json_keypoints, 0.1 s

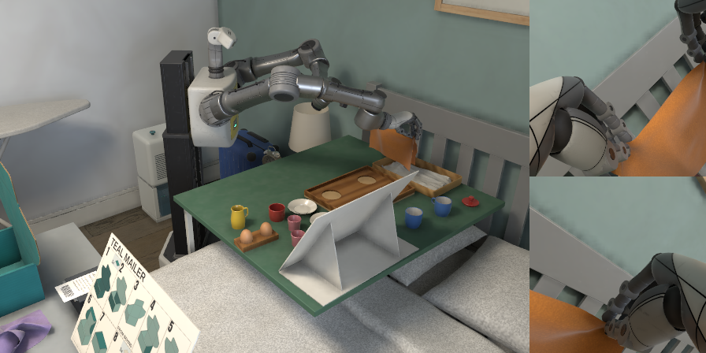R 843 -270 196, 54 22 -81, 76 29 59, 0, tips 18 47 133, 26 57 136, 6 58 134, -11 52 131. L 714 -128 198, 40 12 -91, -87 -26 -42, 0, tips 18 -48 132, 25 -60 135, 6 -57 134, -11 -54 132. Base. Camera 446 -2113 978, -8 88 -47, 100 8 -1
{"right": {"points": [777.7, -295.8, 293.0, 835.4, -272.8, 189.8, 850.5, -266.9, 201.5], "thumb": [18.0, 46.9, 132.9], "index": [26.3, 57.3, 135.6], "middle": [6.2, 57.9, 134.4], "ring": [-11.1, 52.5, 131.4]}, "left": {"points": [665.6, -142.8, 307.2, 705.3, -130.9, 194.1, 722.6, -125.7, 202.5], "thumb": [18.3, -48.1, 132.2], "index": [25.5, -60.3, 135.4], "middle": [5.7, -57.2, 133.6], "ring": [-11.5, -54.4, 131.5]}, "base": [0.0, 0.0, 0.000]}

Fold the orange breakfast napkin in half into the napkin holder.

{"right": {"points": [792.5, -316.1, 292.1, 849.5, -294.0, 188.4, 864.7, -287.9, 200.0], "thumb": [19.0, 62.6, 126.0], "index": [22.9, 45.7, 130.9], "middle": [6.0, 53.8, 132.4]}, "left": {"points": [678.8, -163.4, 303.6, 719.5, -152.0, 190.9, 736.8, -146.8, 199.4], "thumb": [19.3, -60.9, 126.3], "index": [23.0, -48.5, 130.7], "middle": [5.7, -54.6, 132.5], "ring": [-11.5, -54.3, 131.5]}, "base": [0.2, 0.0, 0.000]}
